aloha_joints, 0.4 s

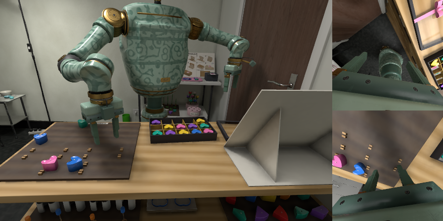R joints 37 45 -30 85 94 -120 45, 475 -386 81, 1 1 -100, -22 98 1, 53. L joints 58 66 -68 126 108 -109 113, 353 286 149, 0 -1 -100, 35 -94 1, 110. Torso joints 418. Base. Camera 985 -452 366, -82 45 -37, 47 88 2
[1.013, 1.145, -1.180, 2.194, 1.877, -1.894, 1.967, 1.00, 0.646, 0.781, -0.520, 1.486, 1.633, -2.092, 0.789, 0.48, 0.418, 0.000, 0.000, 0.000]

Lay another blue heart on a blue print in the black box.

[1.014, 1.146, -1.180, 2.195, 1.879, -1.895, 1.967, 1.00, 0.737, 0.777, -0.459, 1.136, 1.529, -1.977, 0.605, 0.48, 0.417, 0.000, 0.000, 0.000]
